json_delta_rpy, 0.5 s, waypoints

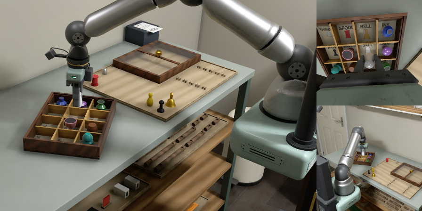R 598 349 85, 0 0 -100, 50 -86 0, 28. Camera -344 1392 834, 46 -75 -47, -83 -56 8

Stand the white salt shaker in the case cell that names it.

{"arm": {"position": {"x": 0.2, "y": 4.8, "z": -4.9}, "grip": 0.00}}
